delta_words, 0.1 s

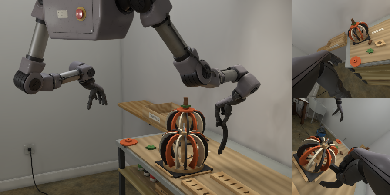R 342 466 1594, -5 100 3, -69 -6 72, 2, tips 15 39 124, 21 56 126, 5 56 125, -12 42 56, -28 39 51. L -256 438 1829, 0 100 0, -58 0 -82, 96, tips 15 12 123, 26 -105 124, 5 -106 125, -16 -106 122, -40 -102 103. Base. Camera 697, 0 21 98, 100 0 0

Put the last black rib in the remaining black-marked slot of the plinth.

R left 17 up 3 away 55 ccw 3 close 2t505534482i498480491m500483490r500500500l500500500 L right 0 tipaway 0
